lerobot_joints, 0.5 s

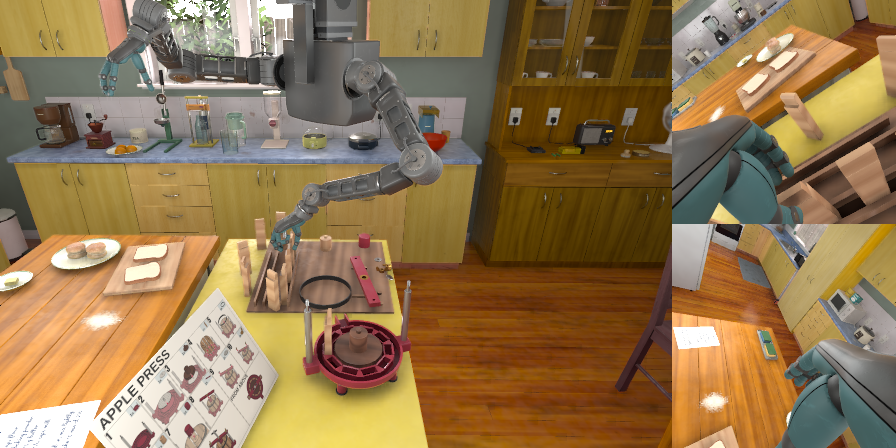R joints 92 43 -63 97 -115 94 -133, 602 -198 1525, 0 0 -100, 100 0 0, 96, tips 15 -12 123, 21 106 124, 4 106 125, -13 107 122. L joints 27 54 -85 119 8 -40 43, 310 100 1004, -1 0 -100, -70 72 0, 31, tips 15 -24 124, 24 -70 125, 6 -70 125, -10 -41 66. Torso joints 738. Base. Camera 1124 1054 1692, -67 -60 -44, -67 74 0
{"right_j1.pos": 91.8, "right_j2.pos": 43.0, "right_j3.pos": -62.9, "right_j4.pos": 96.6, "right_j5.pos": -114.7, "right_j6.pos": 94.0, "right_j7.pos": -133.4, "right_grip.pos": 100, "right_thumb_x.pos": 14.9, "right_thumb_y.pos": -12.0, "right_thumb_z.pos": 123.1, "right_index_x.pos": 21.1, "right_index_y.pos": 105.6, "right_index_z.pos": 124.2, "right_middle_x.pos": 3.9, "right_middle_y.pos": 106.3, "right_middle_z.pos": 125.3, "right_ring_x.pos": -12.5, "right_ring_y.pos": 106.7, "right_ring_z.pos": 121.6, "left_j1.pos": 27.4, "left_j2.pos": 53.5, "left_j3.pos": -84.7, "left_j4.pos": 118.8, "left_j5.pos": 8.2, "left_j6.pos": -40.0, "left_j7.pos": 43.3, "left_grip.pos": 32, "left_thumb_x.pos": 14.9, "left_thumb_y.pos": -23.8, "left_thumb_z.pos": 124.2, "left_index_x.pos": 23.5, "left_index_y.pos": -69.6, "left_index_z.pos": 125.2, "left_middle_x.pos": 6.2, "left_middle_y.pos": -69.7, "left_middle_z.pos": 125.2, "left_ring_x.pos": -9.9, "left_ring_y.pos": -40.6, "left_ring_z.pos": 65.9, "t1.pos": 737.9, "forward.pos": 0.0, "left.pos": 0.0, "turn_left.pos": 0.0}

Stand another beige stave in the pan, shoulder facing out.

{"right_j1.pos": 91.8, "right_j2.pos": 43.0, "right_j3.pos": -62.9, "right_j4.pos": 96.6, "right_j5.pos": -114.7, "right_j6.pos": 94.0, "right_j7.pos": -133.4, "right_grip.pos": 100, "right_thumb_x.pos": 14.9, "right_thumb_y.pos": -12.0, "right_thumb_z.pos": 123.1, "right_index_x.pos": 21.1, "right_index_y.pos": 105.6, "right_index_z.pos": 124.2, "right_middle_x.pos": 3.9, "right_middle_y.pos": 106.3, "right_middle_z.pos": 125.3, "right_ring_x.pos": -12.6, "right_ring_y.pos": 106.7, "right_ring_z.pos": 121.6, "left_j1.pos": 25.6, "left_j2.pos": 51.8, "left_j3.pos": -84.5, "left_j4.pos": 114.7, "left_j5.pos": 6.2, "left_j6.pos": -37.5, "left_j7.pos": 43.7, "left_grip.pos": 32, "left_thumb_x.pos": 15.0, "left_thumb_y.pos": -23.3, "left_thumb_z.pos": 124.3, "left_index_x.pos": 23.5, "left_index_y.pos": -69.7, "left_index_z.pos": 125.2, "left_middle_x.pos": 6.2, "left_middle_y.pos": -69.7, "left_middle_z.pos": 125.2, "left_ring_x.pos": -9.9, "left_ring_y.pos": -40.6, "left_ring_z.pos": 66.0, "t1.pos": 737.9, "forward.pos": 0.0, "left.pos": 0.0, "turn_left.pos": 0.0}
